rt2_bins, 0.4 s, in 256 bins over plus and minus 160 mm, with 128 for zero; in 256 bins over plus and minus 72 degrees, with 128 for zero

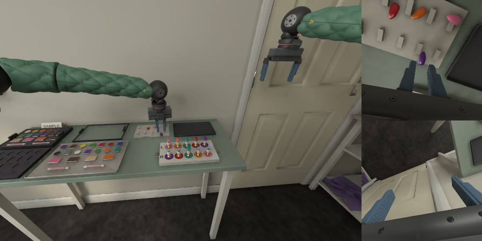R 801 -383 297, 0 0 -100, 0 100 0, 110. L 737 148 43, 0 0 -100, 29 -96 0, 23. Camera 153 5 433, 87 6 -49, 7 -100 0

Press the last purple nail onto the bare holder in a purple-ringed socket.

0 128 128 128 128 128 128 0 127 129 123 128 128 128 202
